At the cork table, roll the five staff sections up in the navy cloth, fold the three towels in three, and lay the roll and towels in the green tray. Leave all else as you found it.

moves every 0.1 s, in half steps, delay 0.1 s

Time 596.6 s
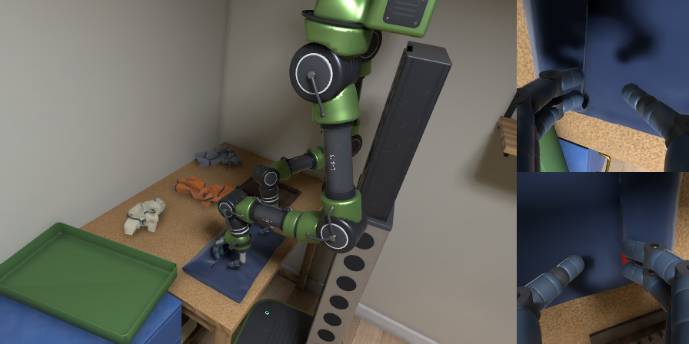C531 R524717504473595516418469548034t500474646i512525646m488525646e598636542 L497717459473595516582531451034t500526645i512475647m488475646e564632412

R508498494497500494500 L508498497
hold
hold
hold
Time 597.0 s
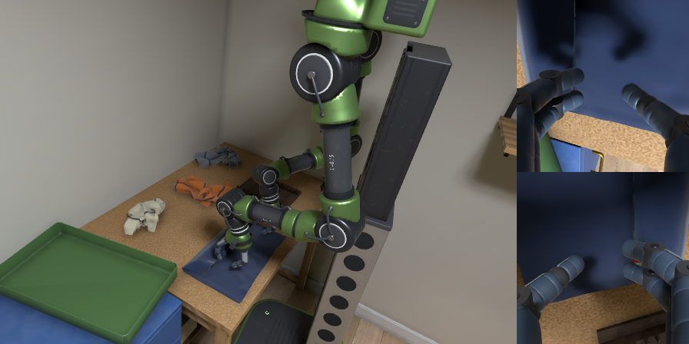C531 R526717503478597513417474549034t500474646i512525646m488525646e598636541 L499716458478597513583526451034t500526645i512475647m488475646e564632412

R506500497499500499500 L507500496499500499500
R511500494499500496500t500504499i500497500m500498500 L516502490499500496500t500496499i500503499m500503499
R524504487494500492500t500501500i500499500m500499500 L531504483494500492500t500499500i500501500m500501500
R537508480491500486500t500505499i500497500m500497500 L545508474493500487500t500496499i500504499m500503499
R549516473489500483500t500499500i500501500m500500501 L558516467489500483500t500501501i500499501m500499501
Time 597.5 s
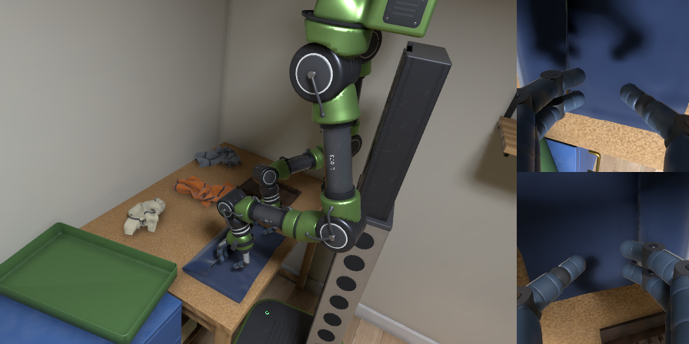C531 R527717502480597512416477549031t500476645i512524646m488524646e598636541 L501717457480597512584523450031t500524645i512476646m488476646e565632412

R556522469490500482500i500501500 L563522462489500480500i500499501m500500501
R558528467491500483500m500501500 L561528464490500484500
R552530470493500487500 L554530469493500487500
R539528477494500492500 L539526477494500492500
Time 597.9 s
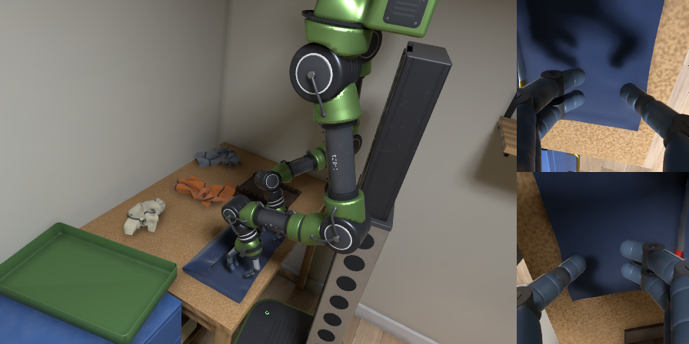C531 R537721496491599506414489550032t500475645i512524646m488524647e598635543 L513721450491599505585511449032t500525646i512476647m488476647e567630409

R527520484 L527520484
R514512491497500497500 L514512491
hold
hold
